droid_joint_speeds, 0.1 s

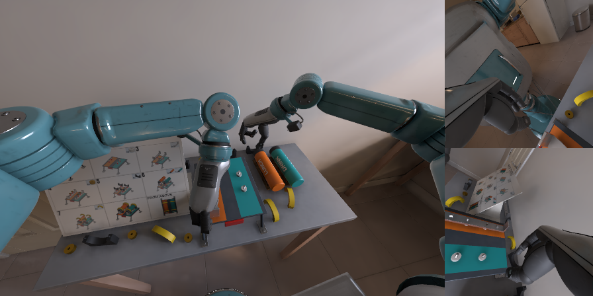R joints 94 62 -80 110 90 -59 0, 510 -220 993, 0 1 -100, 68 74 0, 20, tips 15 23 124, 15 71 125, 6 43 74. L joints 104 -3 -91 87 129 -103 -110, 317 -26 990, 0 0 -100, 92 -39 0, 22, tips 15 -28 124, 21 -66 126, 4 -65 125. Torso joints 269. Base. Head -15 43. Camera 163 -22 1329, 71 -19 -68, -26 -96 0

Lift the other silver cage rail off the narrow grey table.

[0.01, -0.02, 0.00, 0.00, -0.01, -0.01, 0.02, 0.79, 0.000, 0.000, 0.000, 0.000, 0.000, 0.000, 0.000, 0.000, 0.000, 0.00, 0.02, 0.00, 0.02, 0.00, 0.00, -0.01, 0.77, 0.000, 0.000, 0.000, 0.000, 0.000, 0.000, 0.000, 0.000, 0.000, 0.000, 0.066, 0.168, -0.59, 0.00, 0.00]
